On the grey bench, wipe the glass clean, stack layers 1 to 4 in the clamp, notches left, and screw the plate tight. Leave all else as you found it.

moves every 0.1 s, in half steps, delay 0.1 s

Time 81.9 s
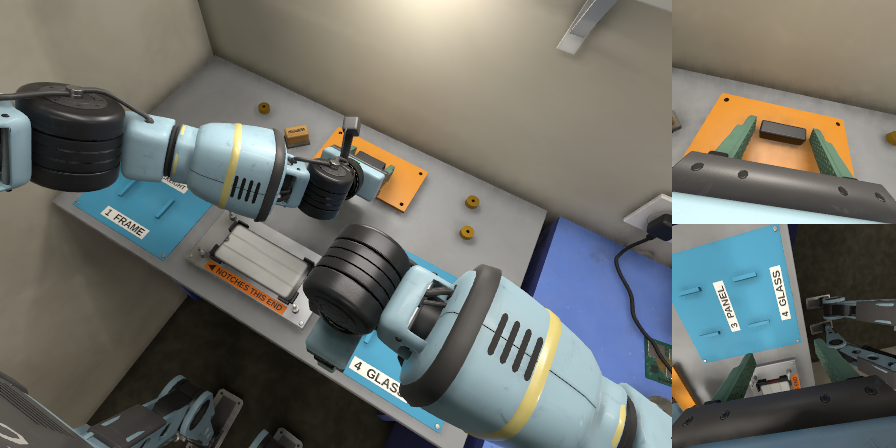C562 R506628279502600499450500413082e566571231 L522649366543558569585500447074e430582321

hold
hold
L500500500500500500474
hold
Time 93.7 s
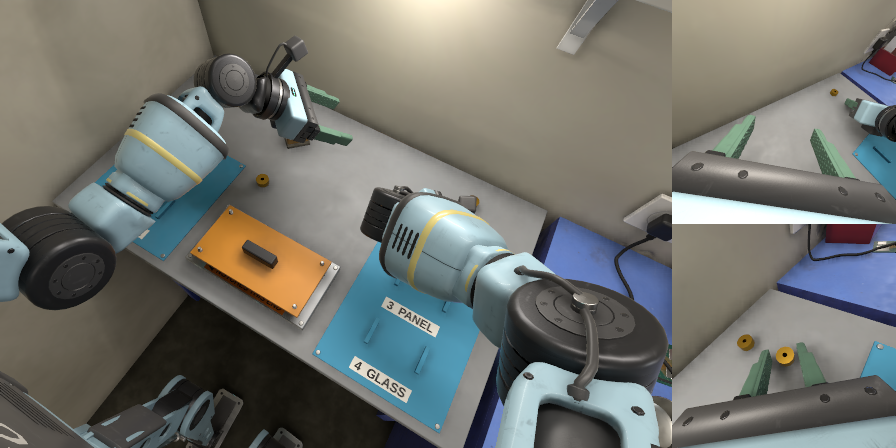C562 R565650330579557521526500403036e545570262 L506627370580557521525500403077e420604295

hold
hold
hold
hold
R497484499 L487504510498498501468
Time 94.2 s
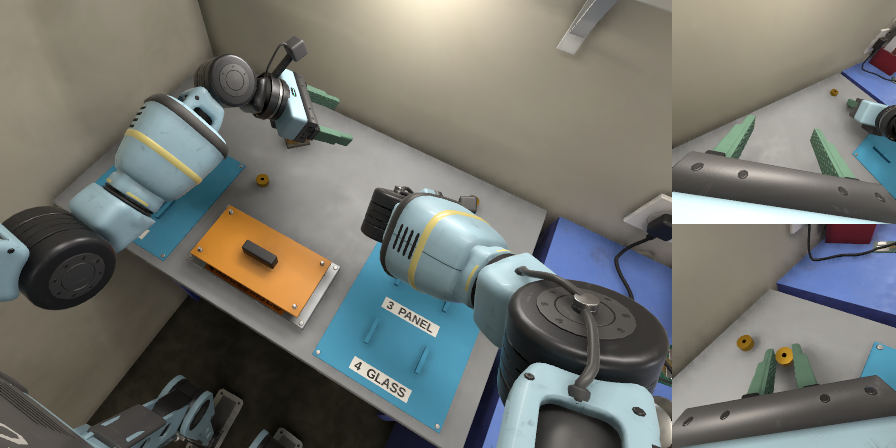C562 R565650330579557521526500403023e545570262 L506627370579557521525500403077e420604295

R492468498500498500500 L470508519497494504500
R473460492500494500500 L444516536497490506500
R447464484498490501500 L423524550496488509500
R418472473497484502500 L406528562494486510500
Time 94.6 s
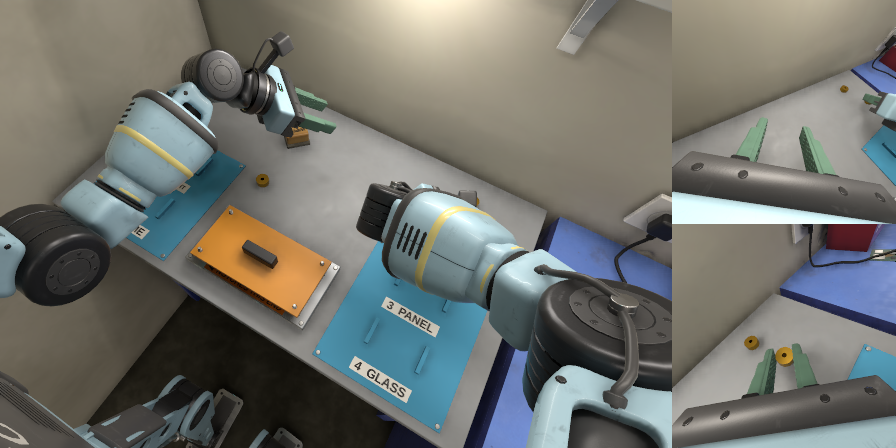C562 R557642327577558526531500405023e550566260 L493631379575562525533499405045e416605297

R396478466497478504500e509488500 L401528565494484510500
R389482461499478503500e500494504 L397530567495484512500
R386482461499478503500e490500510 L400528567497484511500
R384484462498476501500 L411526559498484508500
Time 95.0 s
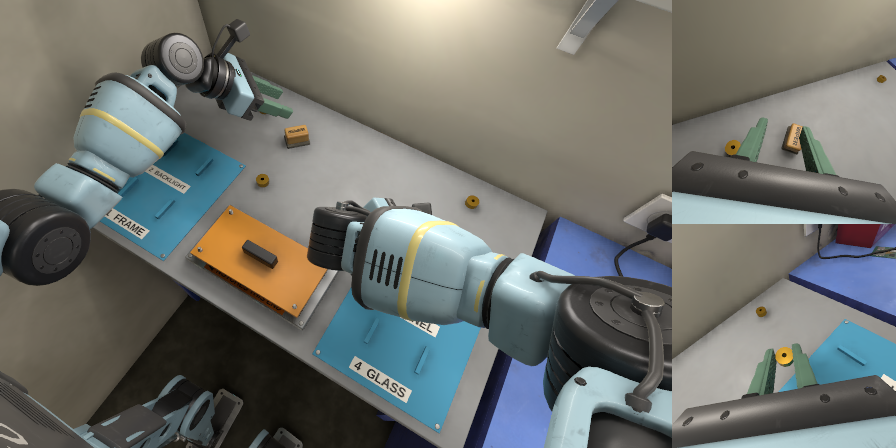C562 R532637319570560538547500412023e550565261 L471637393566568531544499410045e407605304

R384482462500476500500 L426522548498486508500
R384482462500476500500 L453516531498492505500
R387482462501476497500 L475506516499496503500
R390484463501478497500 L490502506501498502500
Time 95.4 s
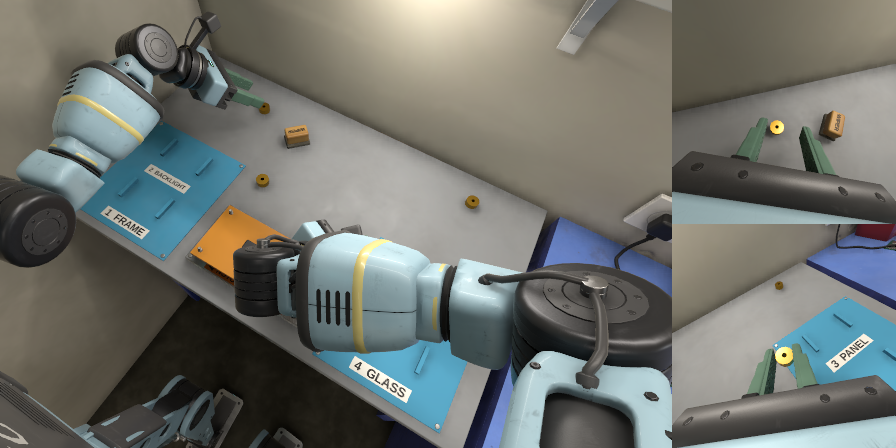C562 R508634310563559550562500422023e543568265 L462640399562571534549499413045e403604307

R395484465501480497500 L497500502
R415492472503484496500 L500500500
R440502479501488497500 L500500500
R468512488500492500500
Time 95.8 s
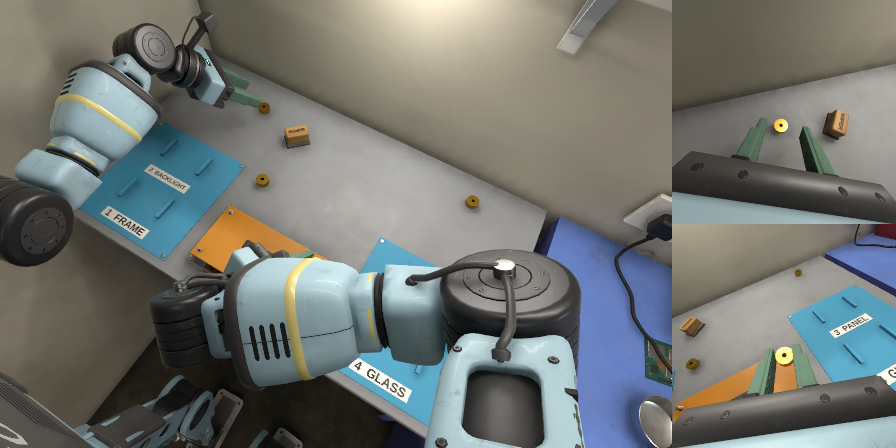C562 R492632305559558557570500428023e533573269 L462640399562571534549500413045e403604307

R489516497
R500514500
hold
R500502500
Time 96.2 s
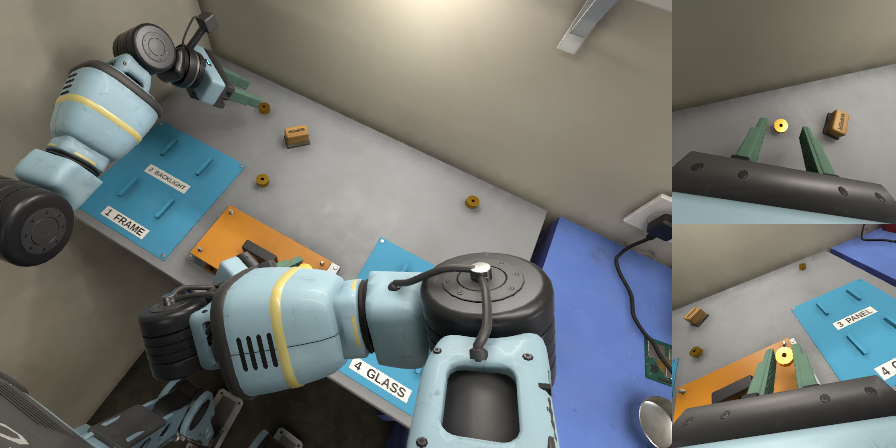C562 R491635304557558558571500430023e532574269 L462640399562570534549500413045e403604307

hold
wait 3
R509502509e503492505 L506512503500500500490
R517506518 L513524507
R525508525 L518534511
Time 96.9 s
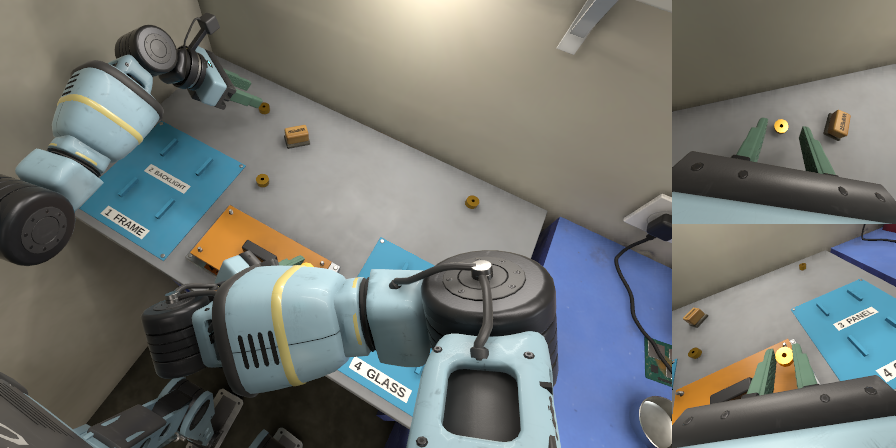C562 R492635306557558558571500430023e532573269 L463643400562571534549499413035e404604308

R527508528 L519536513501498502500
R522510522 L517536509
R511510512 L513532507
R507510508 L507524505
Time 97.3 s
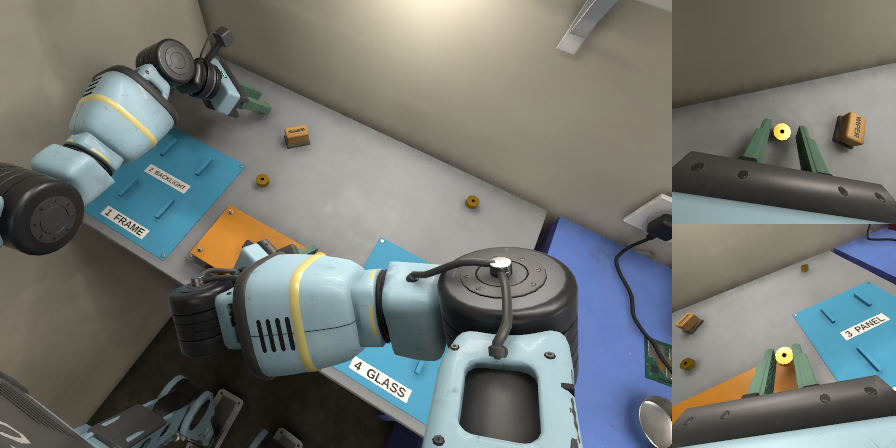C562 R497638311557558558571500430023e535571269 L467651402561571535550500413035e407602311

R503510505 L505516502500500500476
R501510502 L503508501
R500510500
hold
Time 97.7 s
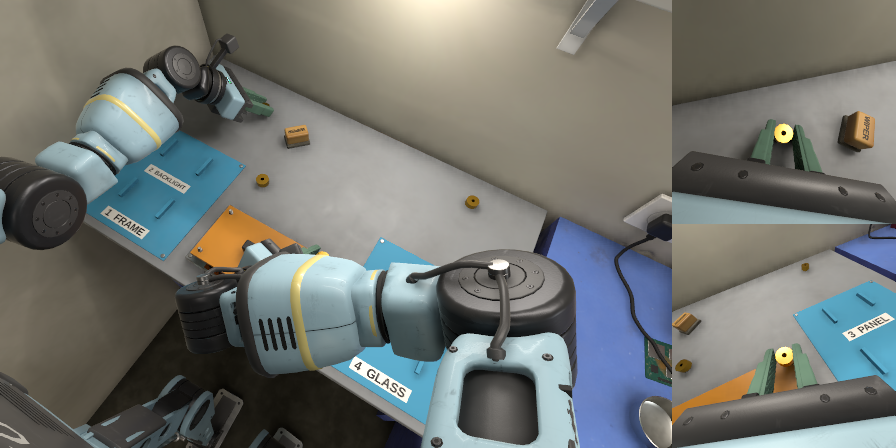C562 R497640311558558558571500430023e534572268 L467652402561571535550500413024e408601311

R500502500
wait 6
L498502501
hold
hold
hold
R498500501500500500513 L499484498
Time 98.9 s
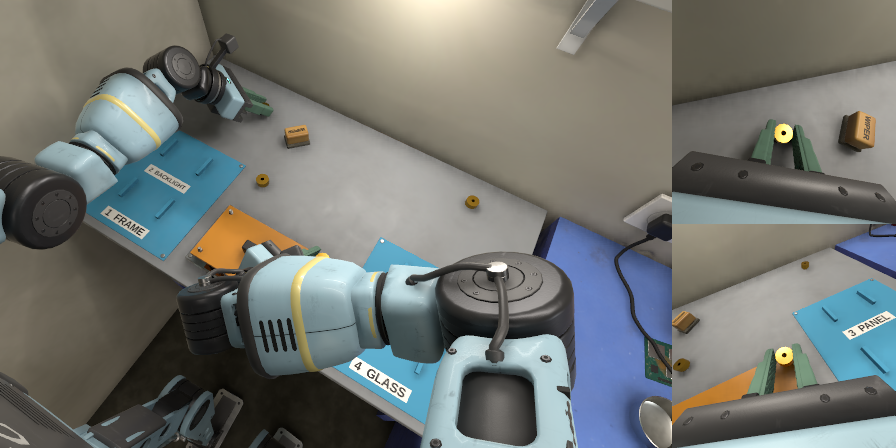C562 R498640311558558558571500430023e534572268 L467652402561571535550500413024e408601311

R500498500 L497470495500502500500
R501484502 L494462473498506501500e480514481
R506470503500500500510 L488466445498512501500
R527468512 L478474416499518503500
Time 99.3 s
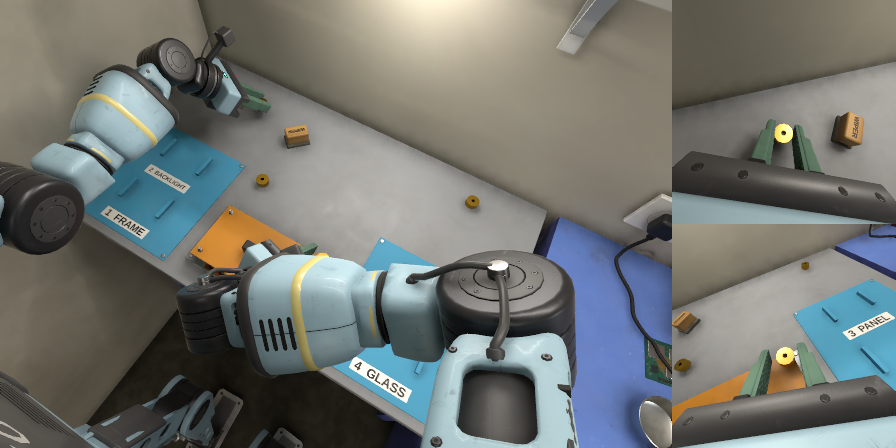C562 R498637312557558558571500430046e535570269 L466645396562572532546500411024e404604307

R554478523 L473484394499524503500
R581492535 L473486382498526501500
R601504545e555460480 L474486379498528501500
R611508550e554462477 L471488379500528500500
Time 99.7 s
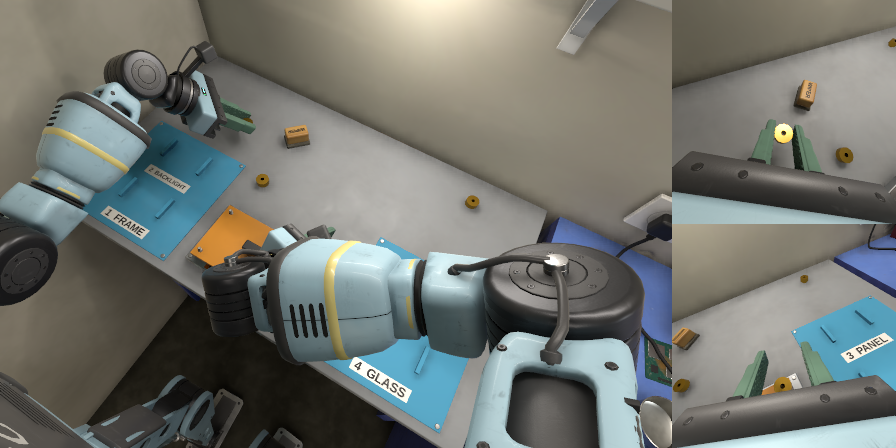C562 R514634319558558558571499430046e546563266 L460642372565573520529500404024e394612291

R613508551501500502500e550466474 L471488379499528498500
R612510549e543472474 L471488379498528497500
R612510549e533478477 L471486383498526497500
R613510551e528482480 L474488396501524497500
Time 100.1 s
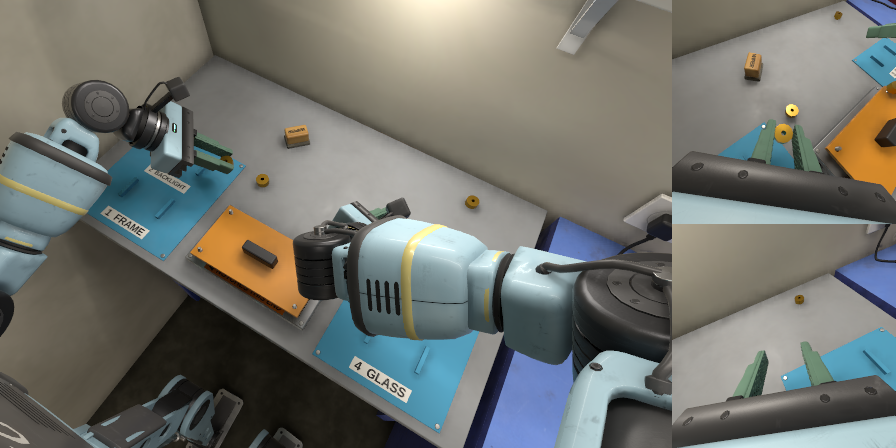C562 R535636329558558558571500430046e555557261 L454639350569572508512500401024e383614275

R611510548e521488484 L480490415501520497500
R600508543e512492489 L488494445499512498500
R583504538503500501500e508496493 L493496472499506498500
R553504525e503504494 L498500488499504498500
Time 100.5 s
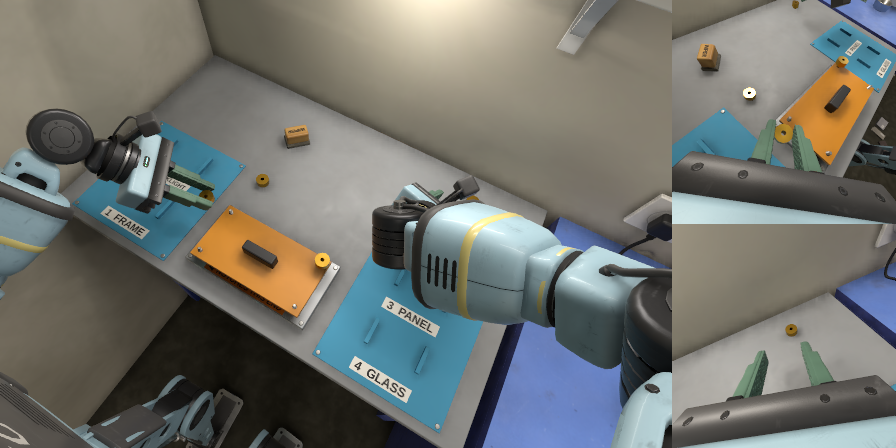C562 R560638340558557558571500430046e558555258 L450637333571571500500500400024e377614267

R526504510500500500500e502510492
R512498505e504510491
R504502500e502512492 L499500498
R503502501e502508495 L499500498
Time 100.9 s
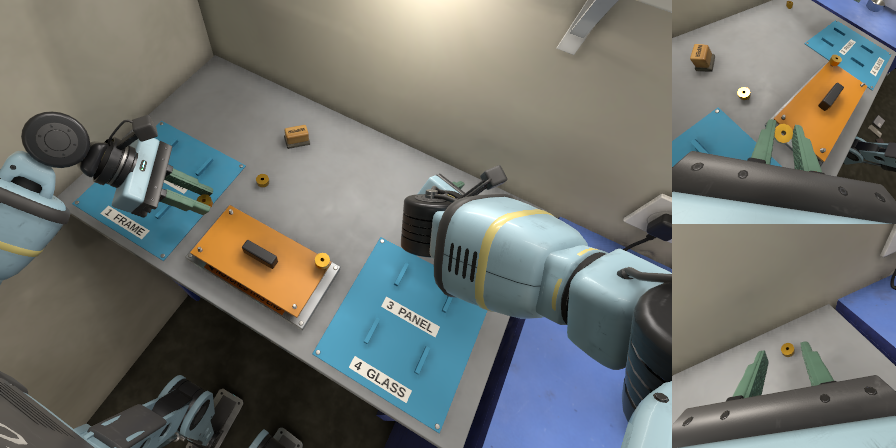C562 R564639341557558558571500430046e559557256 L450637333571571499499499400024e376614266

hold
hold
hold
hold
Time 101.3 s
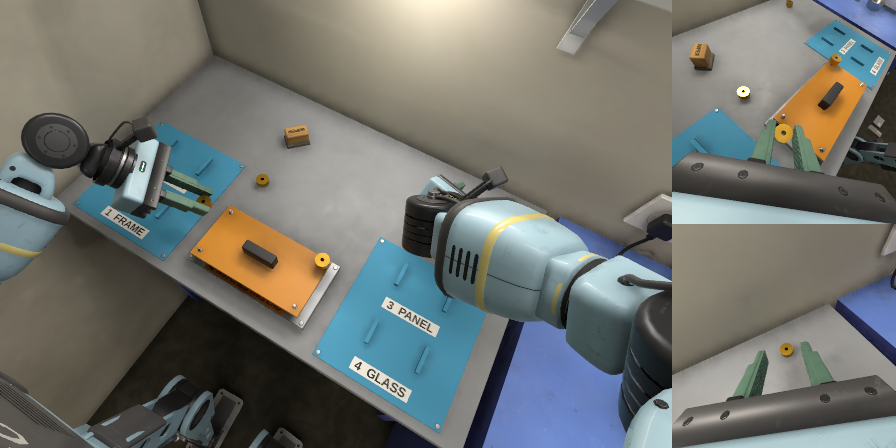C562 R564639342558557558571500430046e559557256 L450637333571571499499499400024e376614266

hold
R506508506500500500490 L512502500
R511520512 L523506501
R516530516 L536508503
R519534517 L539508504
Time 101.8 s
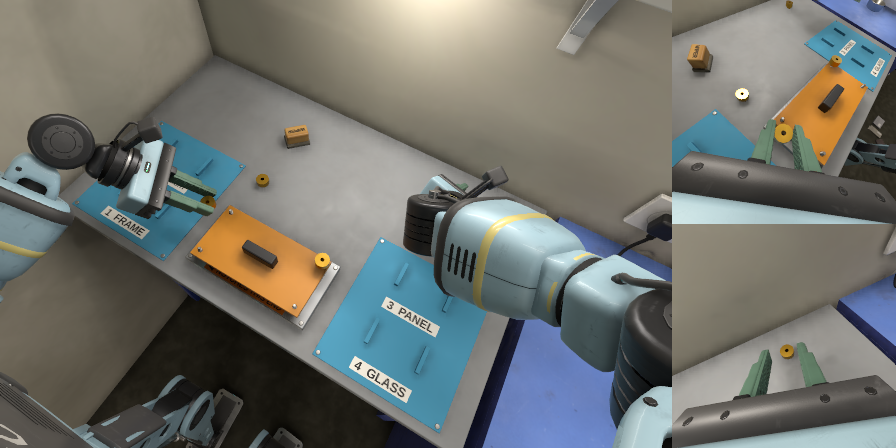C562 R566642344558557558571500430036e557560257 L455638333571571499499499400024e379614267

R516532516 L531510501
R511530512 L518510499
R508520509 L511510499
R505516504500500500476 L506512499
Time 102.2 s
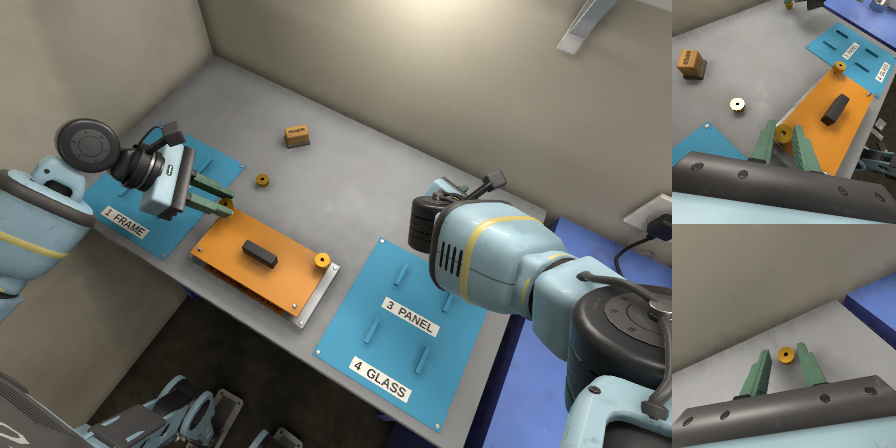C562 R569648347558557558571500430036e552565259 L459640333571571499499499400024e383614268

R504508503 L503512501
L500510500
hold
L500502500
